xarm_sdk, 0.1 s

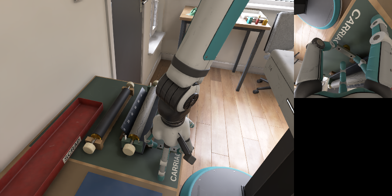R 414 144 35, 1 -23 -97, 95 -29 8, 59, tips 0 -39 147, 99 -32 140, 23 32 147, -20 28 146, -99 -32 140. Base. Camera 398 515 495, 19 -77 -61, -96 -27 4
arm.set_servo_cartesian([413.6, 143.7, 35.0, 175.5, 12.5, 71.9])
arm.set_gripper_position(319)
arm.move_thumb(0.0, -38.5, 146.5)
arm.move_index(98.5, -32.1, 140.2)
arm.move_middle(23.3, 32.5, 147.0)
arm.move_ring(-20.2, 28.1, 145.6)
arm.move_little(-99.1, -32.3, 139.7)
base.move(0.0, 0.0, 0.0)

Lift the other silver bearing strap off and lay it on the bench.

arm.set_servo_cartesian([413.0, 143.9, 33.1, 175.5, 12.5, 71.9])
arm.set_gripper_position(241)
arm.move_thumb(0.0, -35.4, 145.6)
arm.move_index(103.0, -33.3, 137.3)
arm.move_middle(21.5, 28.2, 146.0)
arm.move_ring(-20.6, 28.9, 145.6)
arm.move_little(-102.8, -33.6, 137.2)
base.move(0.1, 0.0, 0.0)
